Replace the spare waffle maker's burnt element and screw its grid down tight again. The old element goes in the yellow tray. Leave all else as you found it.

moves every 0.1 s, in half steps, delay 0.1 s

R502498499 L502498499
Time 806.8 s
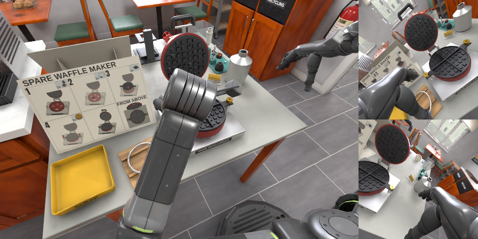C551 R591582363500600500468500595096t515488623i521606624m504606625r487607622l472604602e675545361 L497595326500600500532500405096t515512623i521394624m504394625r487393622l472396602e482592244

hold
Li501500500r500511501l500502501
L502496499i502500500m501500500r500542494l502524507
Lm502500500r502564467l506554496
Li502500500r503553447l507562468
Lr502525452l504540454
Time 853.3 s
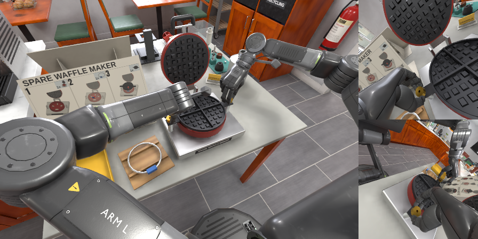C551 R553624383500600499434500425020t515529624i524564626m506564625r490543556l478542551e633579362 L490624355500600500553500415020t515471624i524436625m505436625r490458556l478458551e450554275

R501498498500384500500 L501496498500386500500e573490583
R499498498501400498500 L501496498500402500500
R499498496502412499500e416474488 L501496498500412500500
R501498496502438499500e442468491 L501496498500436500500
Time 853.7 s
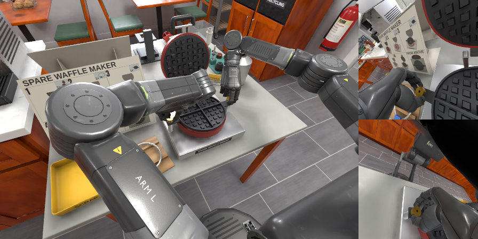C551 R553624383500600499503499400020t516529624i524564626m506564625r490543556l478542551e611579362 L490624356500600501596501473020t515471624i524436625m505436625r489458556l478458551e463552291

R501496498
hold
hold
hold
Lt502484495i498509497r500499500
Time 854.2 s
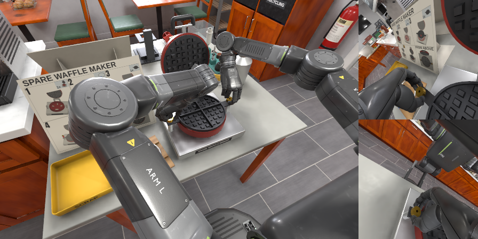C551 R553624383500600500522499403020t516529624i524564626m506564625r490543556l478542551e604575361 L490624356499600501600501493020t515471624i524436625m505436625r489458556l478458551e468553295

hold
R501496498 L499496498500498500500
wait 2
Rt500511497i499494498m500496498 L499496498500502500500t502489497i499506498m501504498
R501496498500502500500t500502500i500499500m500499500 L499496498500504500500t500498500i500501500m500501500
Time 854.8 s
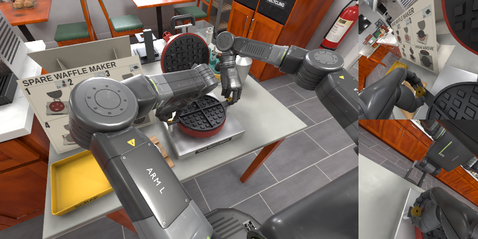C551 R553624383500600500522500403020t516529624i524564626m506564625r490543556l478542551e604575361 L490624356500600500600500493020t515471624i524436625m505437625r490457556l478458551e468553295

R501496498500510500500t500499500i500501500m500501500 L499496498500512500500t500501500i500499500m500499500
R501496496500526500500t500498500i500501500m500501500 L501496498500526500500t500501500i500498500m499498500
R501498496502564501500t500498500i500502500m500502500e552500507 L501496498500564500500t500501500i500498500m500498500e468490463
R502498499502600501500t500498500i500502500m500502500 L501498498500600500500t500501500i500497500m500497500
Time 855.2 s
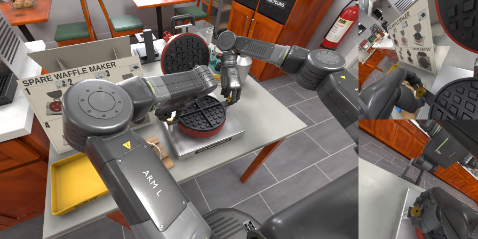C551 R553624383500600500510500400024t516526624i524566626m506566625r490543556l478542551e606575362 L490624356500600500598500480024t515474624i524435625m505435625r490457556l478458551e466553294

R504498499500622500500t500496500i500506500m500504500r500499502l500499501e617498504 L499498496500622500500t500504500i500495500m500495500r500501502l500501501
R503498497499628502500t500497500m500504500r500496503l500499503 L499498496500628500500m500496500r500500504l501503503
R501496498499624502500t499498500i500503500r500499505e622486485 L501496496500622500500m501497500r500501504l500501504e432524412
R501496498499616502500r500499504l501498506 L501498496502614501500r501503504l501501506e448516422
